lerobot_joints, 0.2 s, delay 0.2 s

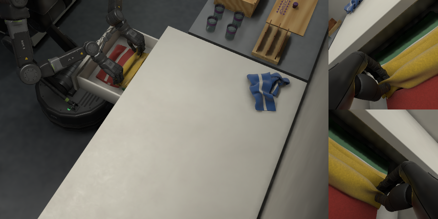R joints 24 32 -63 108 -9 -69 70, 421 -105 718, 15 0 -99, 99 0 15, 3, tips 16 35 125, 22 54 127, 3 53 127, -13 47 122, -28 49 110. L joints 22 29 -60 107 -10 -70 68, 420 91 717, 15 0 -99, -99 0 -15, 3, tips 15 -39 124, 22 -57 126, 5 -56 125, -13 -49 122, -27 -51 109. Torso joints 300. Base. Camera 1057 -998 2287, -19 46 -87, 89 45 4
{"right_j1.pos": 23.5, "right_j2.pos": 31.7, "right_j3.pos": -62.6, "right_j4.pos": 107.6, "right_j5.pos": -8.9, "right_j6.pos": -69.5, "right_j7.pos": 69.8, "right_grip.pos": 3, "right_thumb_x.pos": 16.3, "right_thumb_y.pos": 35.1, "right_thumb_z.pos": 125.0, "right_index_x.pos": 21.5, "right_index_y.pos": 53.6, "right_index_z.pos": 126.6, "right_middle_x.pos": 3.2, "right_middle_y.pos": 53.2, "right_middle_z.pos": 126.7, "right_ring_x.pos": -12.8, "right_ring_y.pos": 46.8, "right_ring_z.pos": 121.7, "right_little_x.pos": -28.0, "right_little_y.pos": 49.0, "right_little_z.pos": 109.6, "left_j1.pos": 21.7, "left_j2.pos": 28.7, "left_j3.pos": -60.5, "left_j4.pos": 106.9, "left_j5.pos": -10.5, "left_j6.pos": -70.1, "left_j7.pos": 67.6, "left_grip.pos": 3, "left_thumb_x.pos": 15.3, "left_thumb_y.pos": -39.0, "left_thumb_z.pos": 124.1, "left_index_x.pos": 21.6, "left_index_y.pos": -57.3, "left_index_z.pos": 126.3, "left_middle_x.pos": 4.8, "left_middle_y.pos": -55.8, "left_middle_z.pos": 125.1, "left_ring_x.pos": -12.6, "left_ring_y.pos": -49.5, "left_ring_z.pos": 122.0, "left_little_x.pos": -27.0, "left_little_y.pos": -51.4, "left_little_z.pos": 109.2, "t1.pos": 300.3, "forward.pos": 0.0, "left.pos": 0.0, "turn_left.pos": 0.0}

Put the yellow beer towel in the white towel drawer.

{"right_j1.pos": 22.5, "right_j2.pos": 32.3, "right_j3.pos": -62.6, "right_j4.pos": 109.9, "right_j5.pos": -8.1, "right_j6.pos": -71.4, "right_j7.pos": 69.4, "right_grip.pos": 0, "right_thumb_x.pos": 20.0, "right_thumb_y.pos": 73.8, "right_thumb_z.pos": 105.7, "right_index_x.pos": 18.8, "right_index_y.pos": 29.8, "right_index_z.pos": 115.8, "right_middle_x.pos": 4.7, "right_middle_y.pos": 40.7, "right_middle_z.pos": 120.3, "right_ring_x.pos": -12.8, "right_ring_y.pos": 46.8, "right_ring_z.pos": 121.7, "right_little_x.pos": -28.0, "right_little_y.pos": 49.0, "right_little_z.pos": 109.6, "left_j1.pos": 20.5, "left_j2.pos": 29.2, "left_j3.pos": -60.6, "left_j4.pos": 109.1, "left_j5.pos": -10.1, "left_j6.pos": -72.1, "left_j7.pos": 67.3, "left_grip.pos": 0, "left_thumb_x.pos": 19.6, "left_thumb_y.pos": -72.9, "left_thumb_z.pos": 106.3, "left_index_x.pos": 19.5, "left_index_y.pos": -35.5, "left_index_z.pos": 116.5, "left_middle_x.pos": 5.0, "left_middle_y.pos": -45.9, "left_middle_z.pos": 120.2, "left_ring_x.pos": -12.6, "left_ring_y.pos": -49.5, "left_ring_z.pos": 122.0, "left_little_x.pos": -27.0, "left_little_y.pos": -51.4, "left_little_z.pos": 109.2, "t1.pos": 300.3, "forward.pos": 0.0, "left.pos": 0.0, "turn_left.pos": 0.0}
